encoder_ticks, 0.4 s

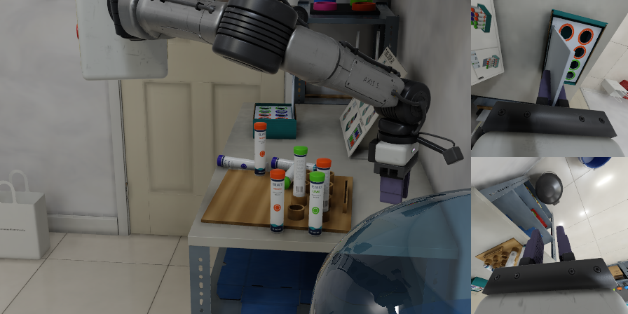R joints 97 68 -121 98 89 -65 66, 480 -450 1070, 1 0 -100, -58 -81 0, 26. L joints 79 68 -97 66 98 -73 -104, 509 603 1068, -1 -7 -100, -99 17 0, 3. Torso joints 520. Base. Camera 75 -1493 1528, 11 94 -34, 99 -11 0
3147,2817,670,3164,3059,1313,2795,26,2941,2826,939,2800,3162,1222,867,3,520,0,0,2048

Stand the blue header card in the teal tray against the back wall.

3147,2816,670,3163,3059,1313,2795,26,2930,2821,939,2793,3163,1233,864,4,520,0,0,2048
